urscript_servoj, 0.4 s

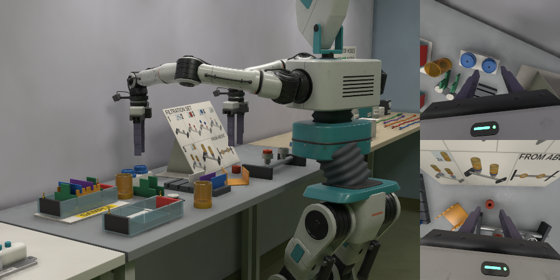R joints 102 -5 -104 70 -73 80 -125, 459 85 905, 0 0 -100, 31 -95 0, 56. L joints 109 56 -121 63 106 -82 51, 529 493 905, -1 0 -100, 74 -67 -1, 64. Torso joints 330. Base. Camera -1295 1642 1281, 77 -62 -15, -63 -78 0
servoj([1.7776, -0.0954, -1.8195, 1.2279, -1.2816, 1.3913, -2.1866]) # right
rq_move(144) # right
servoj([1.8964, 0.9811, -2.1074, 1.1025, 1.8487, -1.4263, 0.8924]) # left
rq_move(128) # left
set_torso([0.330])
set_base([0.000, 0.000, 0.0000])

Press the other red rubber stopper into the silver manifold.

servoj([1.7792, -0.0979, -1.8205, 1.2328, -1.2838, 1.3901, -2.1800]) # right
servoj([1.8991, 0.9913, -2.1069, 1.1100, 1.8454, -1.4231, 0.8907]) # left
set_base([-0.003, 0.000, 0.0025])
